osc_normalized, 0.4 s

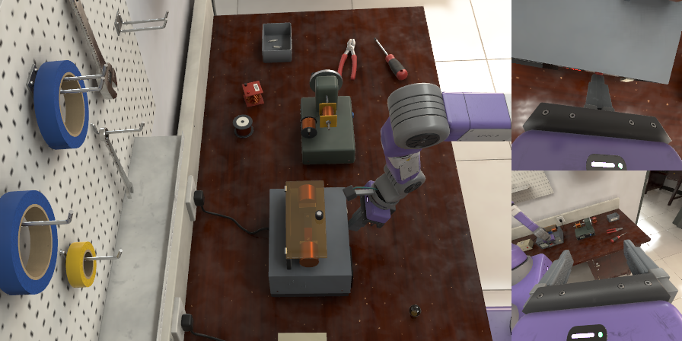R 405 -98 481, 20 92 -33, 98 -20 2, 94. L 64 563 57, 0 45 -89, 100 0 0, 0. Camera -809 678 1408, 61 8 -79, 2 -100 -8

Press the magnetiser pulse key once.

[0.000, 0.000, 0.000, 0.000, 0.000, 0.000, -1.00, -0.029, -0.128, 0.191, 0.038, 0.002, 0.000, 1.00]
